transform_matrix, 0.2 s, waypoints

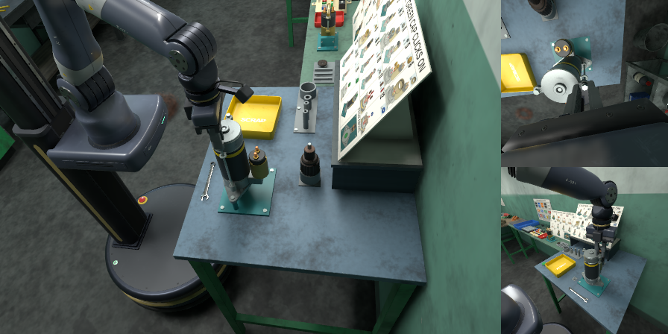R 463 -162 256, -1 -1 -100, 17 -99 0, 16. Base. Camera 705 -664 793, -22 61 -76, 97 17 -14
matrix: 0.986 0.168 -0.008 0.463 0.168 -0.986 -0.006 -0.162 -0.009 0.005 -1.000 0.256; gripper: 0.016
base: 0.000 0.000 0.000

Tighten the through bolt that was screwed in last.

matrix: 0.802 0.598 -0.013 0.464 0.598 -0.802 -0.006 -0.162 -0.014 -0.003 -1.000 0.256
